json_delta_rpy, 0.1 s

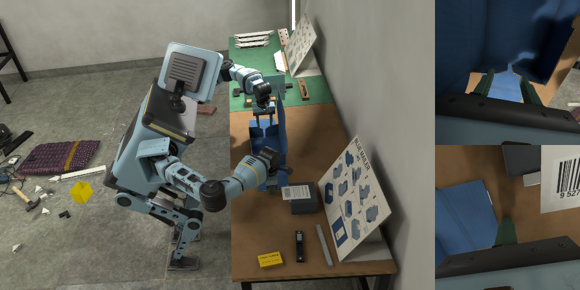R 556 -292 13, -1 0 -100, 1 -100 0, 0. L 564 121 84, 1 -2 -100, -100 0 -1, 54. Base. Camera 488 -1554 1326, -9 78 -63, 99 1 -12

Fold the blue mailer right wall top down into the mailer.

{"left": {"grip": 0.51}}
